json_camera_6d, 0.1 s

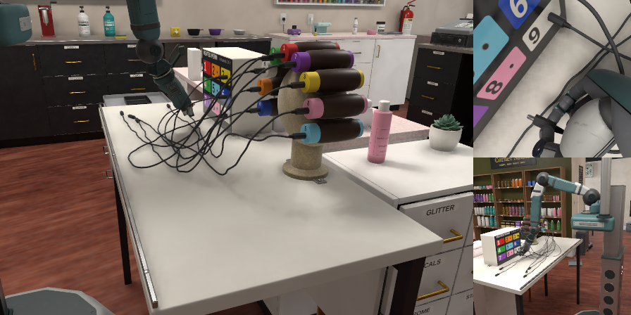R -160 -158 1277, 9 28 96, 47 84 -28, 1, tips 20 34 106, 19 55 108, 6 45 63. Camera 370, 2 -93 -36
{"arm": {"position": [-0.160, -0.158, 1.277], "rotation": [0.879, -0.474, 0.059, 0.470, 0.836, -0.284], "gripper": 0.001, "thumb": [0.020, 0.034, 0.106], "index": [0.019, 0.055, 0.108], "middle": [0.006, 0.045, 0.063]}}

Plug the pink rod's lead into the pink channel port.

{"arm": {"position": [-0.139, -0.151, 1.268], "rotation": [0.932, -0.362, -0.027, 0.333, 0.884, -0.329], "gripper": 0.000, "thumb": [0.020, 0.046, 0.100], "index": [0.021, 0.042, 0.100], "middle": [0.006, 0.045, 0.063]}}
